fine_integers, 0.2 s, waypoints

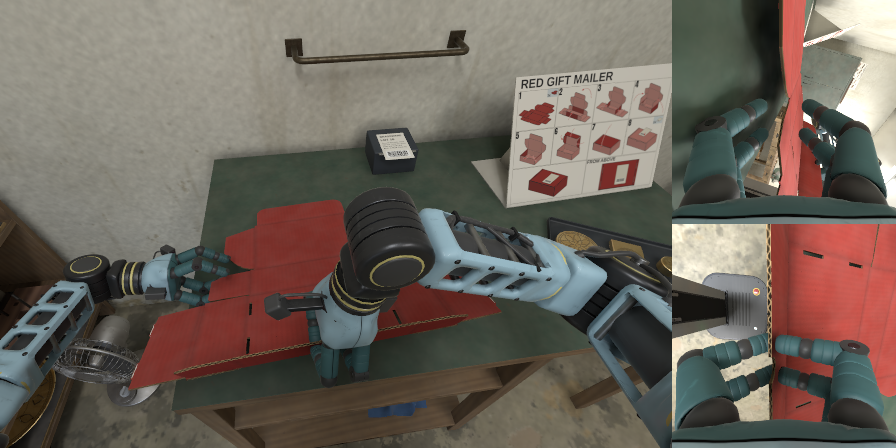R 305 -20 160, 2 26 -97, 100 8 4, 0, tips 19 -14 108, 19 0 104, -19 0 104, -19 -13 108. L 506 158 52, 1 -98 -18, 23 -17 96, 35, tips 19 26 131, 19 -25 131, -19 -26 131, -19 25 131. Base. Camera 131 -10 592, 66 -9 -74, -14 -99 0
30518,-1990,16022,-19958,-21842,-3063,0,1860,-1429,10787,1857,-36,10441,-1857,46,10443,-1857,-1335,10764,50607,15768,5218,17443,2165,-1596,3479,1856,2608,13107,1857,-2492,13079,-1857,-2602,13102,-1857,2548,13124,0,0,0

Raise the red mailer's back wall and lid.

30540,-2007,16011,-19946,-21820,-3050,0,1860,-917,10474,1857,-828,9743,-1857,-750,9564,-1857,-432,10251,51755,11532,4907,17363,2146,-1620,3561,1856,2630,13118,1857,-2649,13111,-1857,-2586,13110,-1857,2575,13116,-15,-4,-2
